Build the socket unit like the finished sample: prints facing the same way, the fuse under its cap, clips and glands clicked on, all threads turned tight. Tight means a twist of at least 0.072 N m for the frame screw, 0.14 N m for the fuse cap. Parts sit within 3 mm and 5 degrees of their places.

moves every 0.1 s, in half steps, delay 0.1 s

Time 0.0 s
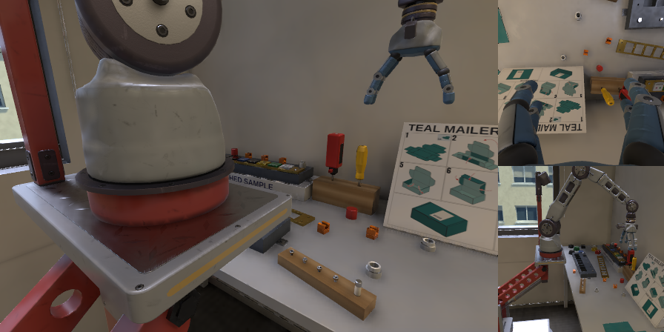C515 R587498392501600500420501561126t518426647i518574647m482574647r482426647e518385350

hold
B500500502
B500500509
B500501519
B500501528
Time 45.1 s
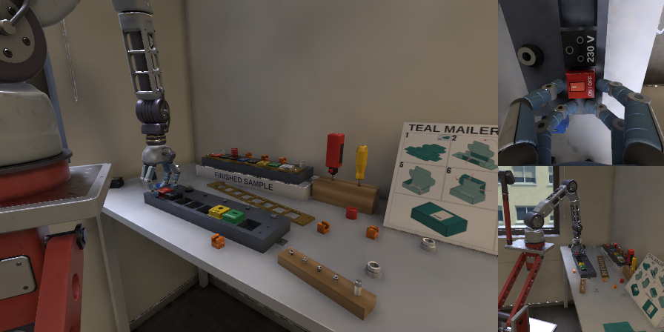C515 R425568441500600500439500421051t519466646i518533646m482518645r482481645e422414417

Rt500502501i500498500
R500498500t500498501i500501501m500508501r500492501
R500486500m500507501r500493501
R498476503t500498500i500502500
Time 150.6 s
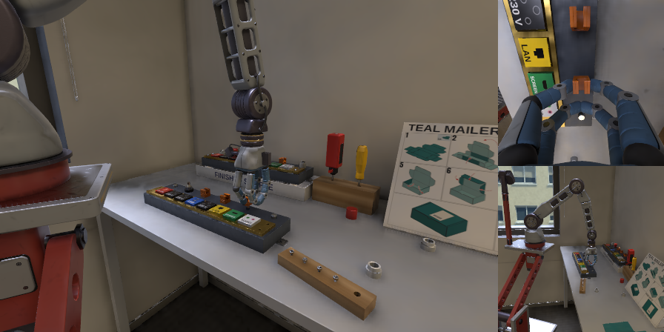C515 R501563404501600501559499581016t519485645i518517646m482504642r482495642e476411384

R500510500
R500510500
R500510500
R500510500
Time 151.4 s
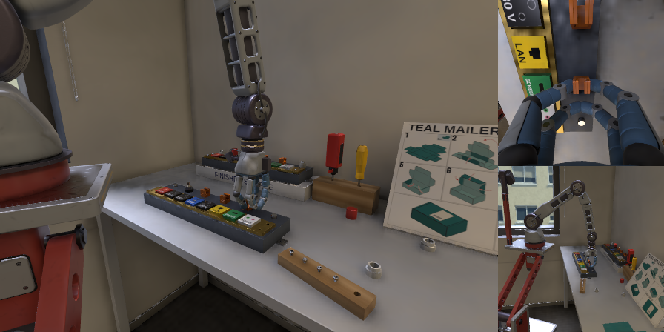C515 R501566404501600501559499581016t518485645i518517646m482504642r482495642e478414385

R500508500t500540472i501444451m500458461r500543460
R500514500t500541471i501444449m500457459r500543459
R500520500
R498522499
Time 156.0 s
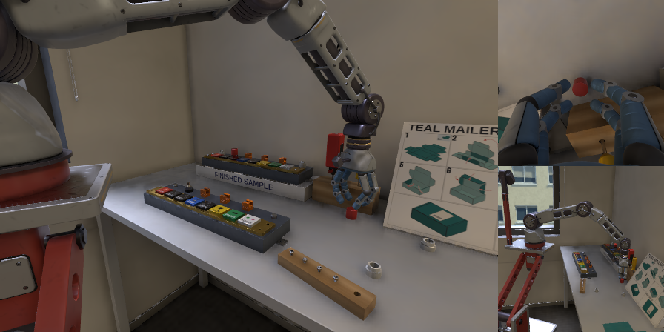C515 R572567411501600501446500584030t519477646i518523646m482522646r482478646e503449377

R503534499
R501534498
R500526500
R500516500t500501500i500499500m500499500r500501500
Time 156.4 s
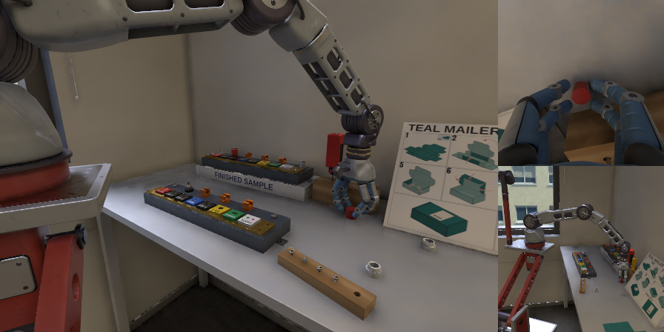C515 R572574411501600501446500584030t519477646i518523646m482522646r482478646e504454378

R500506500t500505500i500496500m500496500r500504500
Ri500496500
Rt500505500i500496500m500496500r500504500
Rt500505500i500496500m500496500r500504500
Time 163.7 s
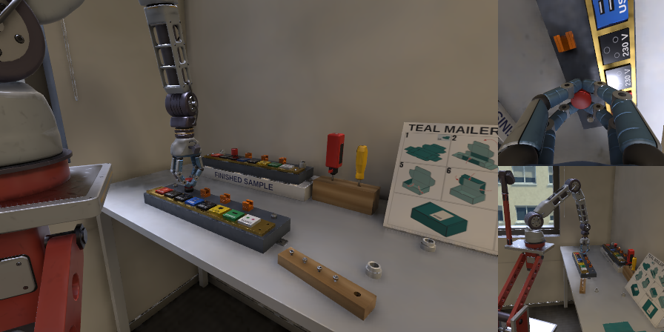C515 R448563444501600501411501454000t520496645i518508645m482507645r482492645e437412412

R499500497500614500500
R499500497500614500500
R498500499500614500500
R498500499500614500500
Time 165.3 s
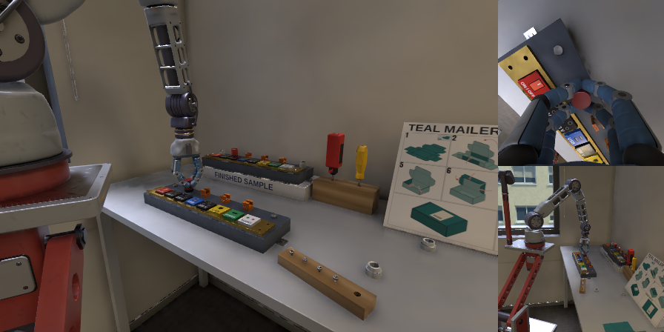C515 R447563445501600501596499526000t520496645i518508645m482507645r482492645e437412413

R502498501502612501500
R502500501500612500500
R502500501500614500500
R502498501500614500500
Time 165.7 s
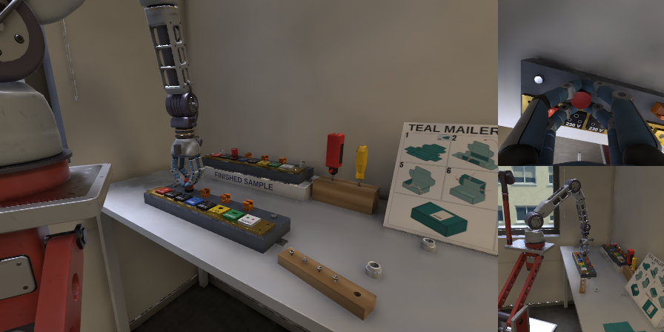C515 R448563445501600501584500446000t520495645i518508645m482507645r482492645e437412413

R502498501502614501500
R503500499502614501500
R503500499500614500500
R503500499500606500500i500485492
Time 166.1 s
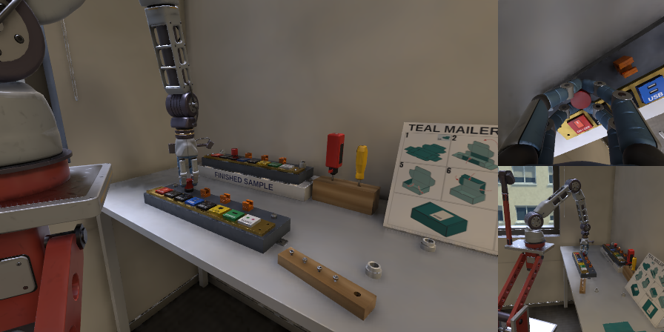C515 R448563445500600501517501401000t520495645i518508645m482507645r482492645e437412413

R503500499500566500500t499505497i500491495m500491495r500510495
R503498499500526500500t499495500i500501499m500501499r500499499
Rt499489501i500508501m500509501r500492501
Rt499488502i500510502m500509502r500491501
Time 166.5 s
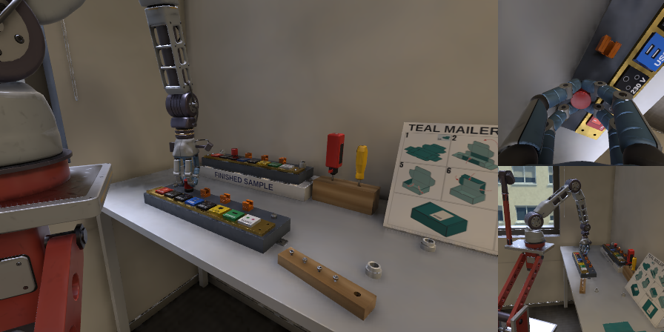C515 R448563445500600501486501401003t519490645i518510645m482510645r482490645e437412412

Rt499490502i500510502m500509502r500491502
R500500500500490500500t499497501i500504501m500506502
R498502499500452500500m500502500r500499500
R497502501500410500500i500499500m500499500
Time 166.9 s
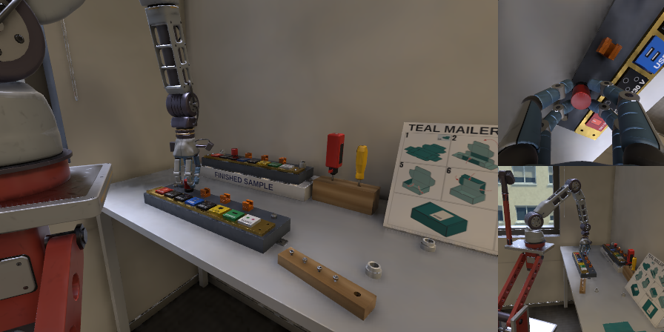C515 R448563445500600501500501400020t518482647i518518647m482519647r482482647e437412412

R497500501498390499500t500501500
R500500500499386497500r500501500
R500500500500386500500
R500500500500386500500
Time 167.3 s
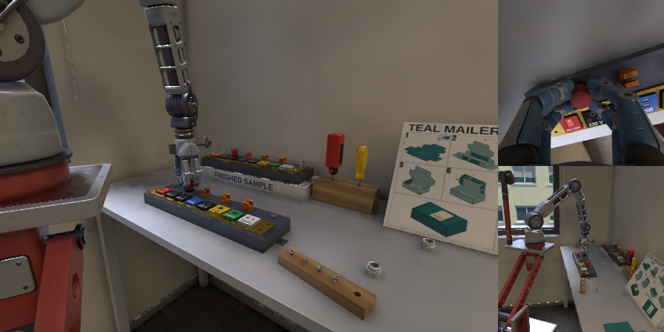C515 R448563445501600501574500433018t518483647i518517646m482517647r482483647e437412413

R500500500500386500500
R500500500500386500500
R500500500500386500500
R500500500500386500500
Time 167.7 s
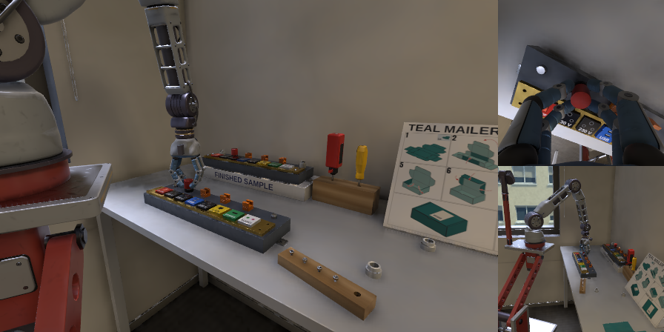C515 R448563445500600501599500510018t518483647i518517646m482517647r482483647e437412413

R500500500500386500500
R500500500500386500500
R500500500501386498500
R501500498501386498500
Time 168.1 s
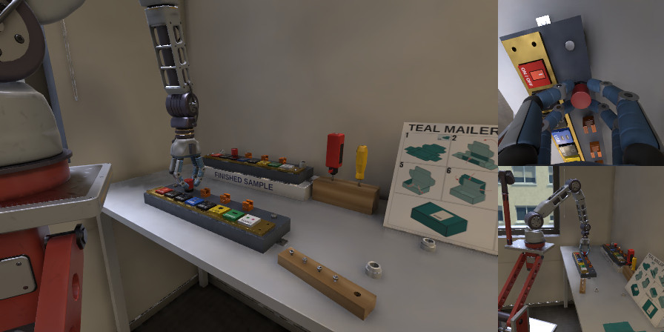C515 R448563445500600501559499581018t518483647i518517646m482517647r482483647e437412413

R500500500498386499500
R500500500498386499500
R500500500500386500500
R500498500500386500500
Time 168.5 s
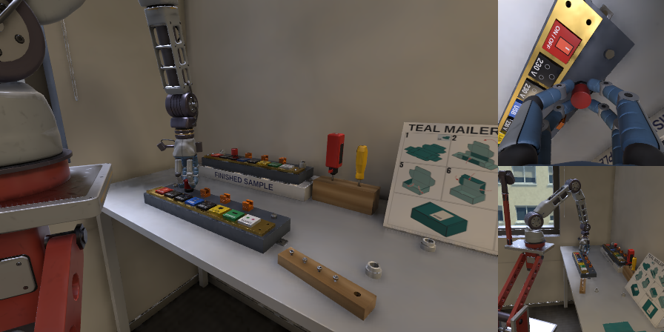C515 R448563445500600501479499598018t518483647i518517646m482517647r482483647e437412412

R500500500500386500500
R500500500500386500500
R500500500501386498500
R500500500501384498500
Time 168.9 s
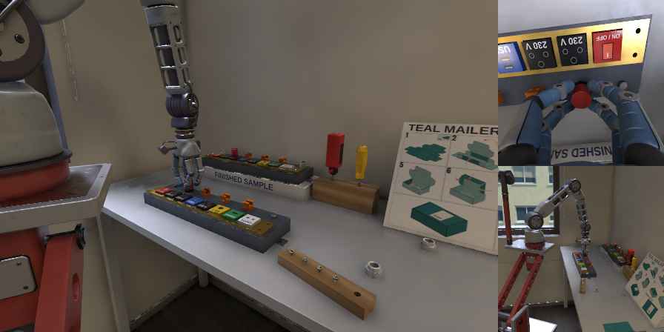C515 R448563445500600502413499549018t518483647i518517646m482517647r482483647e437412412

R500500500498384499500
R500500500498386499500
R500500500500386500500
R500500500500386500500
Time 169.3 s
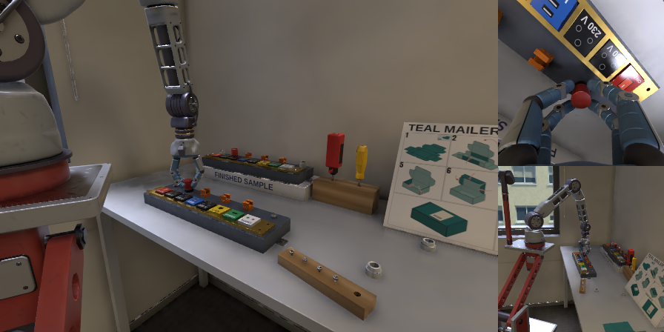C515 R448563445500600501405501467018t518483647i518517646m482517647r482483647e437412412

R500500500501386498500
R500500500501394498500t500502500i500499500m500498500r500502500
R500500500500432500500t500506500i500495500m500494500r500505500
R500500500
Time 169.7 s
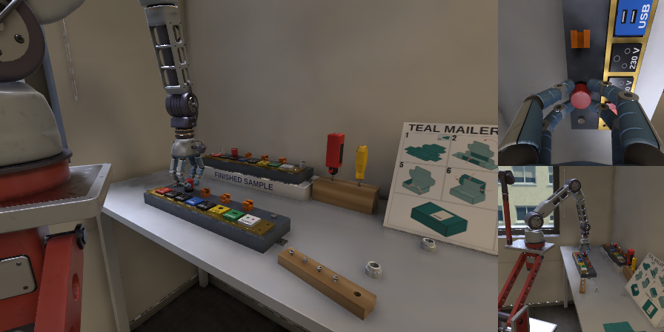C515 R448563445500600501449501414014t518486647i518516647m482515647r482485647e437412412

Rt500506500i500495500m500494500r500505500
Rt500501500i500495500m500494500r500505500
Ri500495500m500499499r500505500
Rt500503499i500499500m500497499r500502500
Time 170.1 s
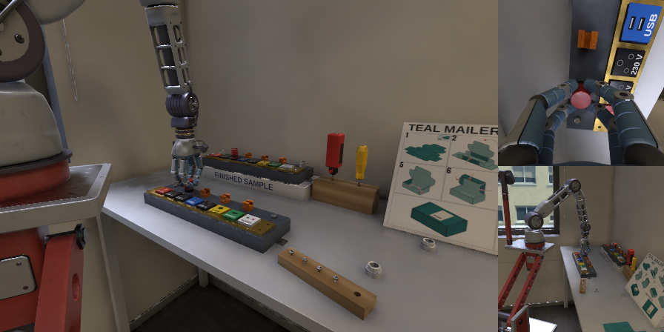C515 R448563445500600501450501413007t518488647i518511647m482512647r482489648e437412412

Rt500509497i500492497m500489496r500509496
Rt500514494i500485492m500482492r500516492
Rt500511495i500486493m500484493r500514493
Ri500488494
Ri500488495r500513494
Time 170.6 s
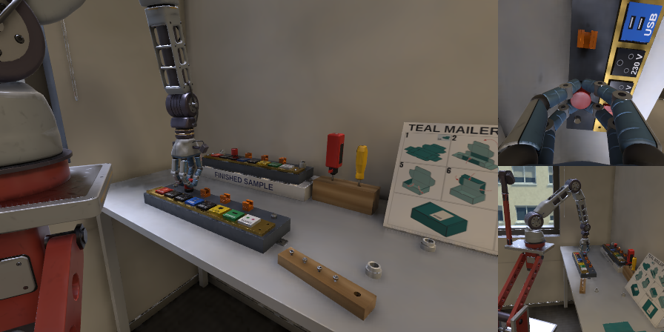C515 R447563445500600501450501413000t519493646i518508646m482508646r482491646e437412412

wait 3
R500498500500546500500
R500498500500594500500
R500500500500612500500
R500500500500614500500t499509496i500487494m500486493r500514493
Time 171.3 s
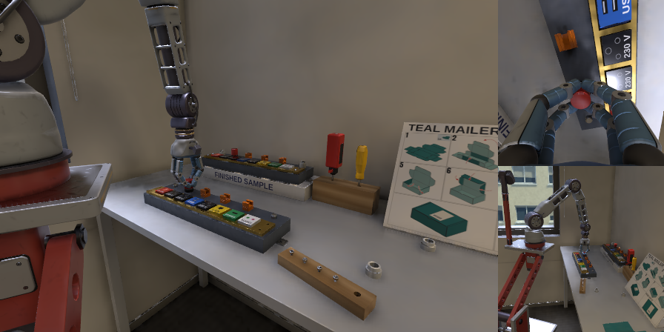C515 R447563445500600501413501451000t519493646i518508646m482508646r482491646e437412413

R500498500500614500500t499510495i500486493m500484492r500516492
R500498500500614500500t499511495i500484492m500482491r500518492
R500498500500614500500t499512494i500483491m500481490r500519491
R500498500501616503500t499509495i500486493m500484492r500515493
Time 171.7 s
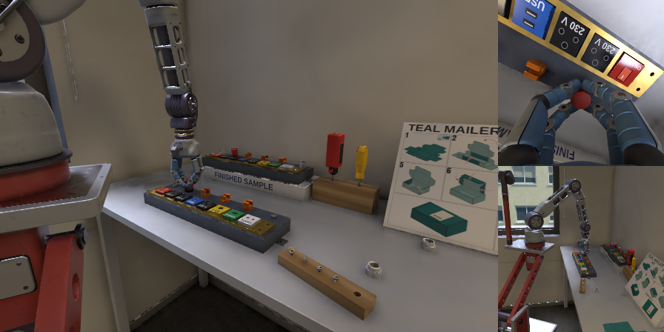C515 R447563445501600501405501532000t519494645i518508646m482507646r482492646e437412413

R500498500501616503500t499511495i500483492m500482491r500517492
R501498498500614500500r500518491
R501498498500614500500
R500498500500614500500t499511494i500482491r500518491
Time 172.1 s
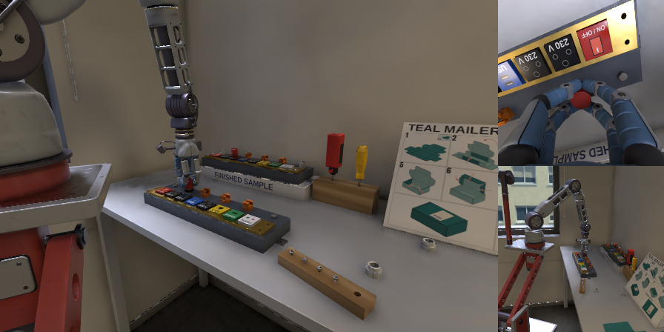C515 R447563445501600501461499592000t519495646i518508646m482507646r482492646e437412413

R500498500500614500500
R500498500502614501500
R500498500502614501500
R500498500500614500500
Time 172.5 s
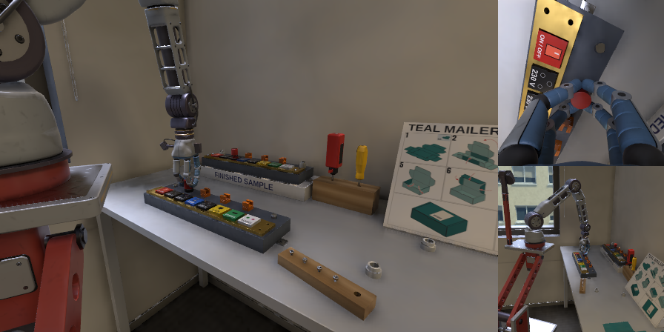C515 R447564445501600501543499590000t519495645i518508646m482507646r482492646e437412413

R500498500500614500500
R500498500502616501500
R500498500502616501500
R500498500500614500500
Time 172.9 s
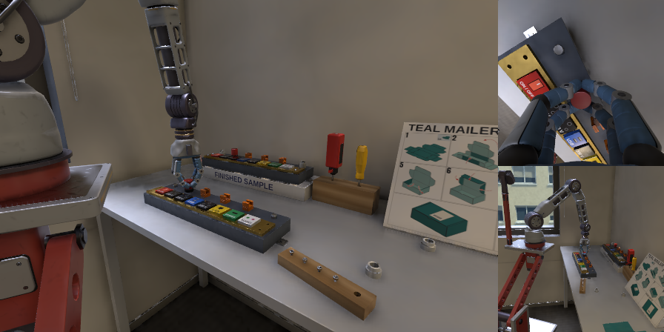C515 R448564445501600501596499528000t519495645i518508646m482507646r482492646e437412413

R500498500499614502500
R500498500502614501500
R500498500502614501500
R500498500500614500500
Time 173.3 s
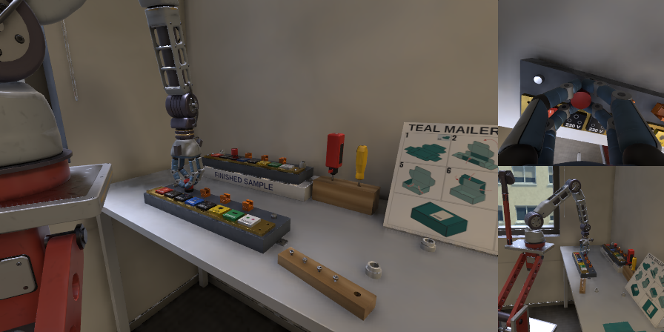C515 R448564445500600501585500447000t519495645i518508646m482507646r482492646e437413413

R500498500500614500500
R500498500500614500500
R500498500500614500500
R500498500500608500500m500482491
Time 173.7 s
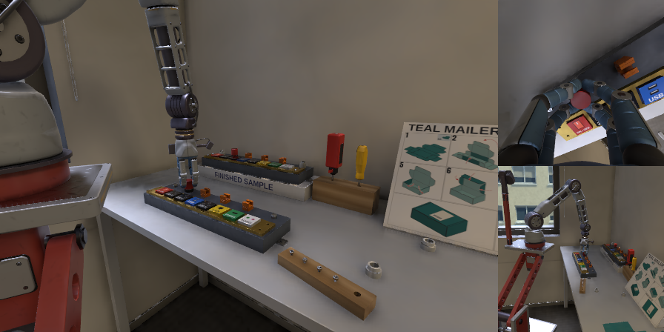C515 R447564445501600501517501401000t519495645i518508646m482507646r482492646e437413413

R500498500502568501500t499506497i500488494m500488494r500512494
R500498500500526500500t499496500i500500499m500500499r500500499
R500498500500504500500t499490501i500508501m500509501r500492501
Rt499490501i500509501m500510501r500492501
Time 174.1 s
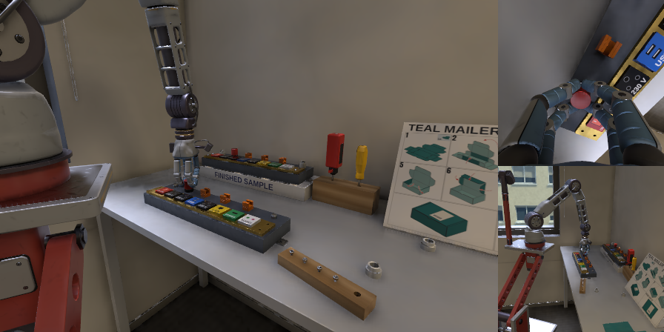C515 R447564445501600501486501401004t519490646i518510646m482510646r482489646e437413413

Rt499490501i500509501m500510501r500492501
Rt500496500i500504500r500496500
Rt501500500i500501500m500501500r500499500
R500500500500492500500t500502500i500499500
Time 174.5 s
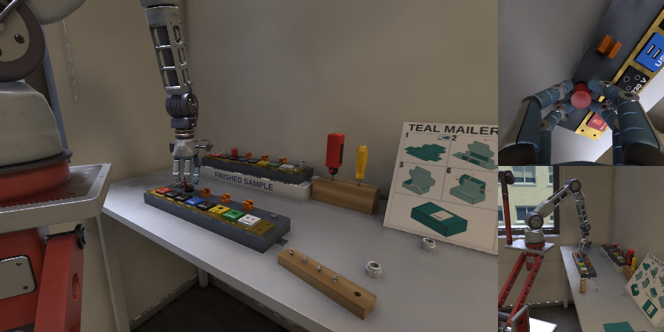C515 R448563445500600501487501401020t518482646i518518647m482519647r482482647e437412413

R500500500500454500500r500501500
R500500500500412500500m500499500
R500500500500390500500
R500500500499386497500
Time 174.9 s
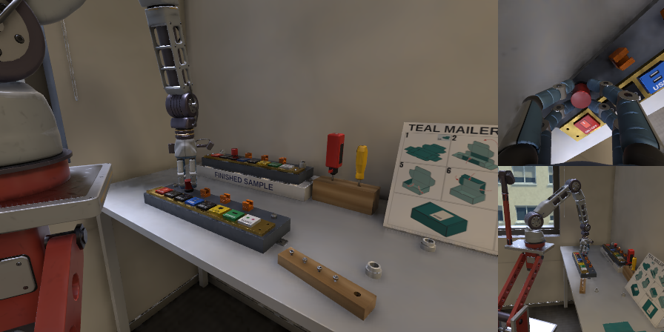C515 R447563445500600501540501408018t518483647i518517647m482517647r482483647e437412413

R501500498499386497500
R500500500500386500500
R500500500500386500500
R500500500500386500500
